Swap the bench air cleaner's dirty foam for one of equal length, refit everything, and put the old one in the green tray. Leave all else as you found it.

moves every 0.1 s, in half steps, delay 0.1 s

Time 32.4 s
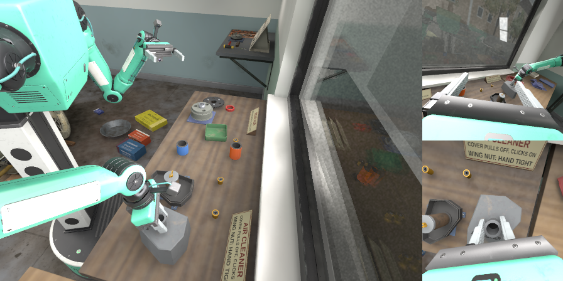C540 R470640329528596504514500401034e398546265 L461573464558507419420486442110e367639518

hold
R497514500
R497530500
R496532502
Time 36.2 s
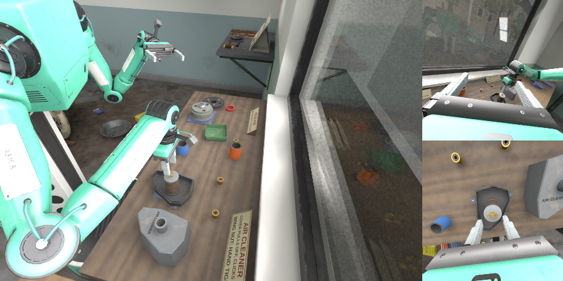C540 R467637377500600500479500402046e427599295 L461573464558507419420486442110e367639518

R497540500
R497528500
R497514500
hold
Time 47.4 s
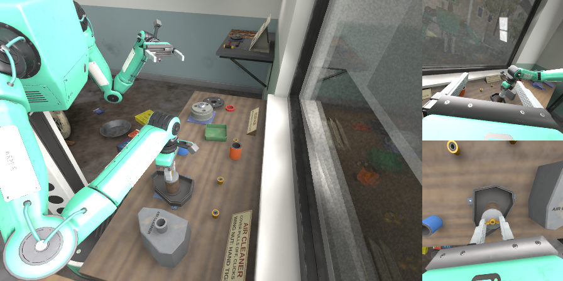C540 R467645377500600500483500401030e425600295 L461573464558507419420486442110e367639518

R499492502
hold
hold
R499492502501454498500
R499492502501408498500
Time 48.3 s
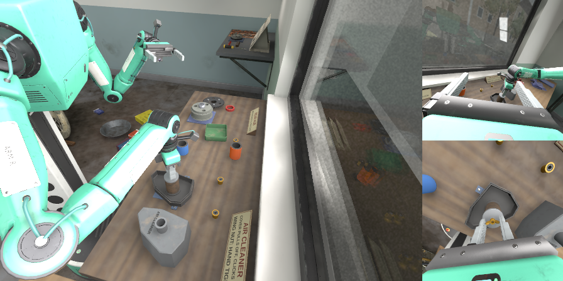C540 R467644377500600500553500415030e429595293 L461573464558507419420486442110e367639518

R497500500500496500500
hold
hold
R500486503500502500500
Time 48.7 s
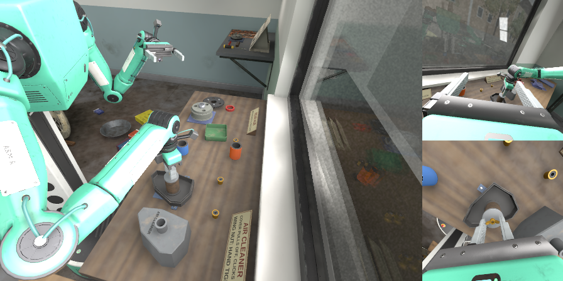C540 R467644377500600500557500418030e429594292 L461573464558507419420486442110e367639518

R505474507500506500500
R519474521500510500500
R534482540500514500500
R550500556500518500500
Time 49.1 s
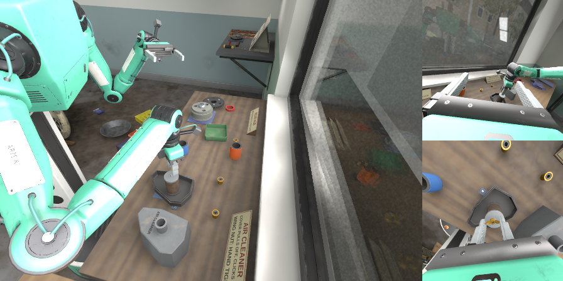C540 R470640380500600500552500415030e431594294 L460573464558507419420486442110e367639518

R559520566498522499500
R561534567498522499500
R559542566500522497500
R557546562500524497500
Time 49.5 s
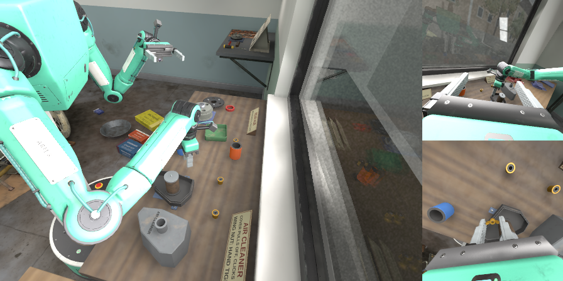C540 R483645394499600500538500408030e441601309 L461573464558507419420486442110e367639518

R554550559501524498500
R548556554501522498500
R542558546500520497500
R528548529500514497500
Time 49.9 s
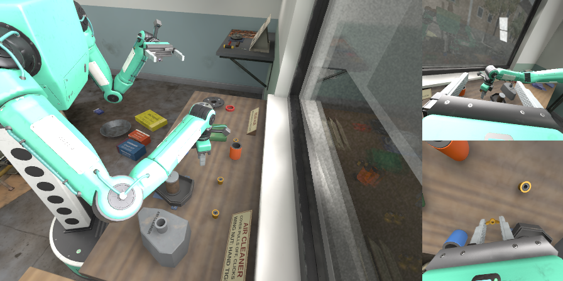C540 R494656406499600500522500402030e446607325 L461573464558507419420486442110e367639518

R514532514501510498500
R503516503
hold
hold
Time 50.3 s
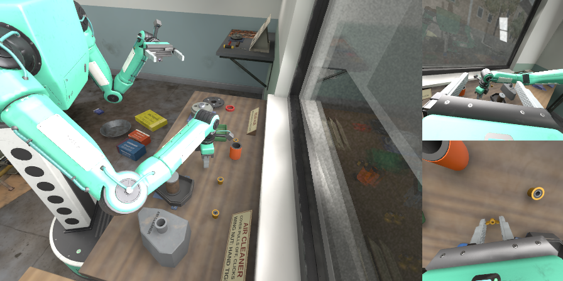C540 R497662409500600500516500401030e447610331 L461573464558507419420486442110e367639518

hold
R498512499
R498526499
R497528500
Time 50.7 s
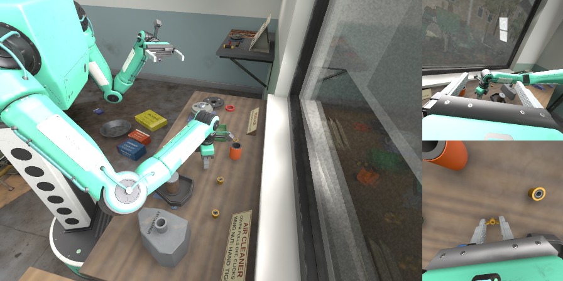C540 R497665409500600500516500401030e446610331 L461573464558507419420486442110e367639518

R499520502
hold
hold
hold
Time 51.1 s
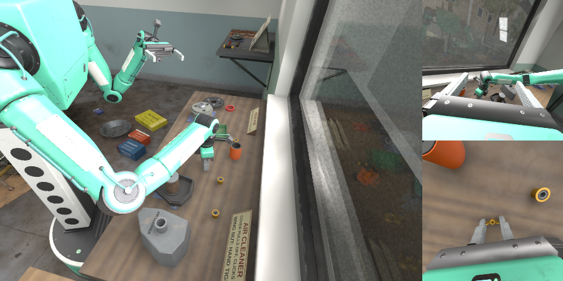C540 R497667409500600500516500401030e446611331 L460573464558507419420486442110e367639518

R497512500
R497512500500500500540
R497512500500500500540
R497512503500500500539
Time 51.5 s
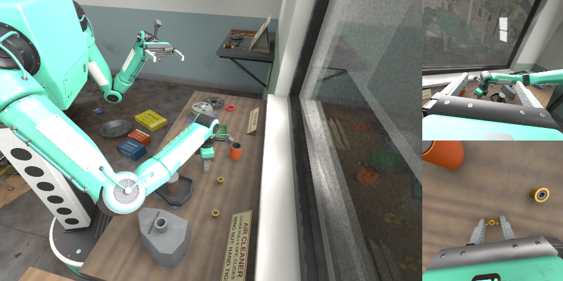C540 R497667408500600500516500401045e446611331 L460573464558507419420486442110e367639518

hold
hold
hold
R497510510
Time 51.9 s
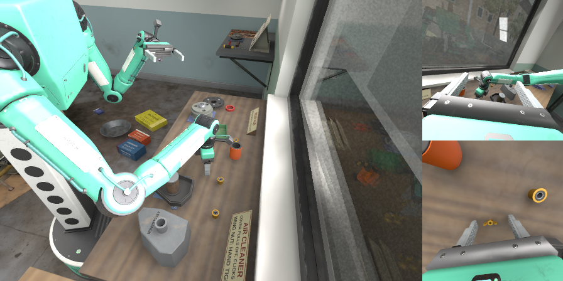C540 R497667408500600500516500401071e446611330 L460573464558507419420486442110e368639517

R497496510
R495478509
R487450494500500494500
R474428475502500488500
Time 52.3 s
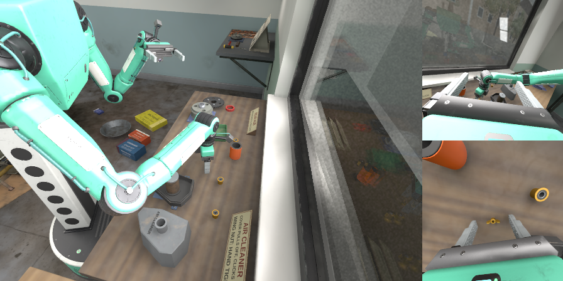C540 R497664409501600500516500401073e446611331 L461573464558507419420486442110e367639518

R455428457503500487500
R446434446502500486500
R440442441502500486500
R435446437502500486500
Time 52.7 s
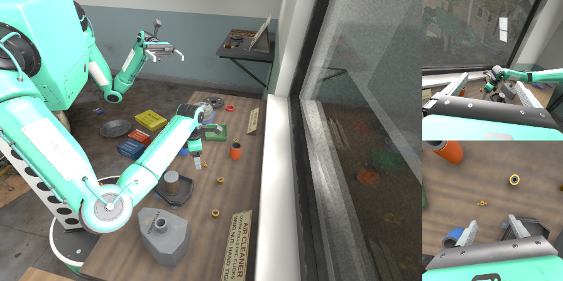C540 R488649400511599502516500401073e442607318 L460573464558507419420486442110e367639518

R433452437502500486500
R431458436503500487500
R431466433502500488500
R435472437500500487500
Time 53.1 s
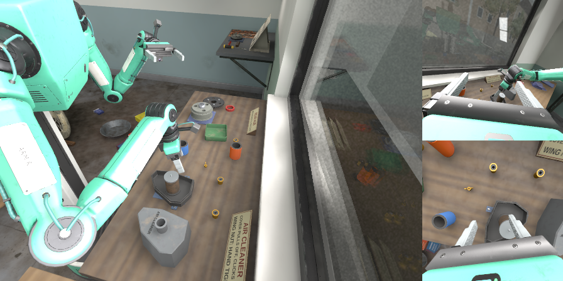C540 R473640386522597504516500401073e431601299 L461573464558507419420486442110e367639518

R451486456501500490500
R468498473501500496500
R485502487500500497500
hold
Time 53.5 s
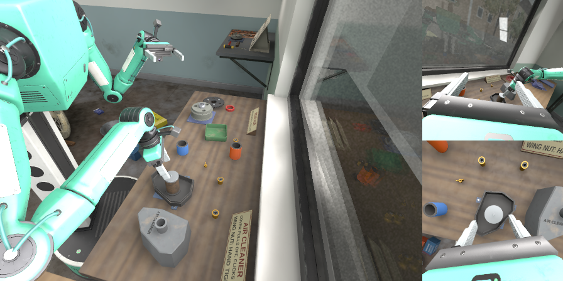C540 R464637377528596505516500401073e421593287 L461573464558507419420486442110e367639518

R499500502
hold
hold
hold
R503508500
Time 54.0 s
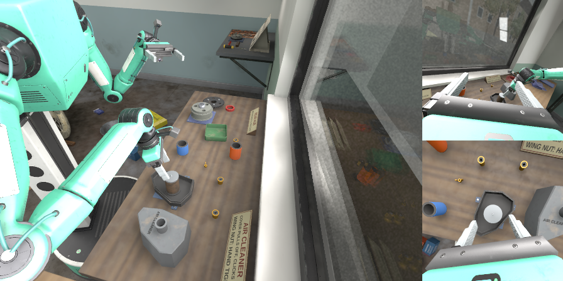C540 R464638377528596504516500401073e420593286 L461573464558507419420486442110e368639518

R506522500
R509536502
R510544503
R510538501
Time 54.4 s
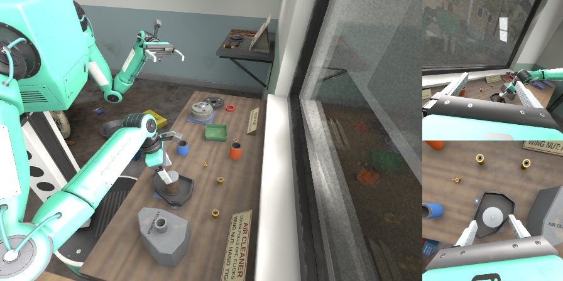C540 R466643377528596504516500401073e420594287 L461573464558507419420486442110e368639518

R507528501
hold
R499502502
hold
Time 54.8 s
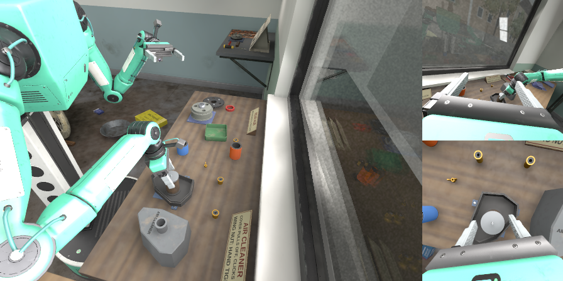C540 R468649377528596504516500401073e419597288 L461573464558507419420486442110e367639518

hold
R499500502500500500475
hold
hold
R497498500
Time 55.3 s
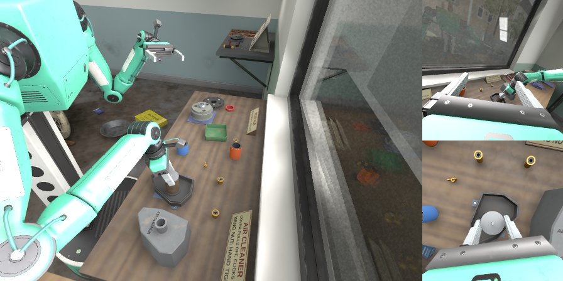C540 R468649377528596504516500401051e419597288 L461573464558507419420486442110e367639518

R497490500
R499478502500500500496
R504468501
R514460502
R540464505
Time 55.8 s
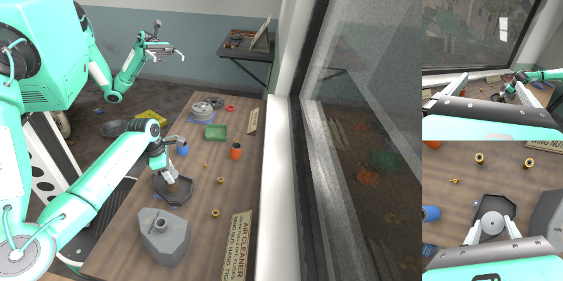C540 R468645377528596504516500401051e420596288 L461573464558507419420486442110e367639518

R570480510
R595496512
R603506512
R604512510501502498500
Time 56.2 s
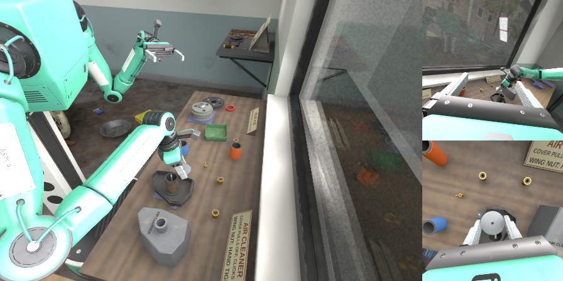C540 R482641379528596504516500401051e427596293 L461573464558507419420486442110e367639518

R603516512
R600522512
R600526512
R599530511
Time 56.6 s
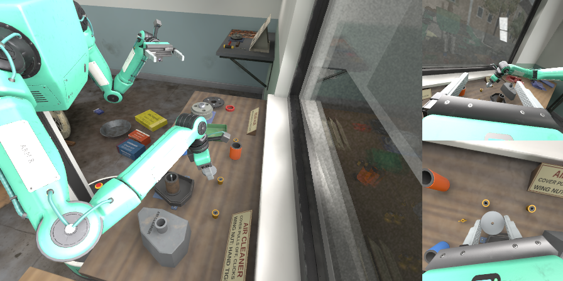C540 R504645381528596505515500401051e436599303 L461573464558507419420486442110e367639518

R599534511
R594542509500502497500
R587548509
R564548508
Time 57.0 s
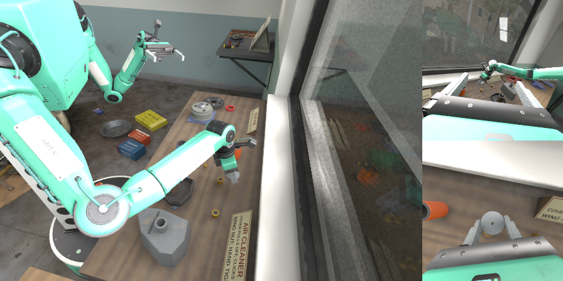C540 R526653384528596505515501401051e445601315 L461573464558507419420486442110e367639518

R536540504
R513528500
R501512498
hold
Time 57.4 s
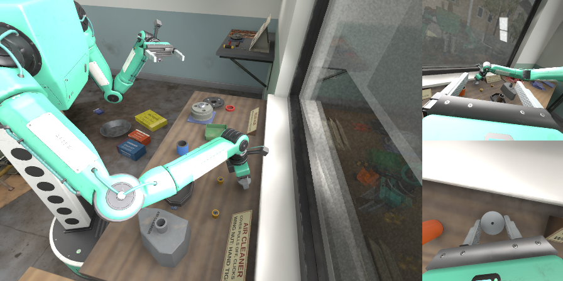C540 R536662385528596504514500401051e449603322 L461573464558507419420486442110e367639518

hold
R498514499
R498526499
R497528500
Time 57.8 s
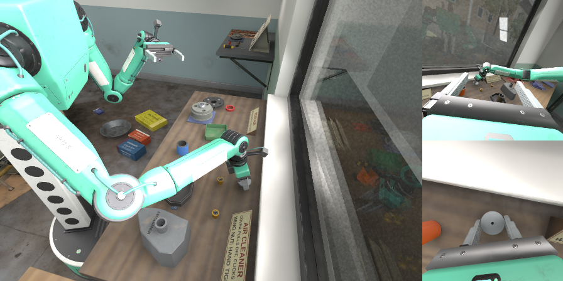C540 R536662385529596504514500401051e449603323 L461573464558507419420486442110e367639518

R499518502
R499514502
hold
hold
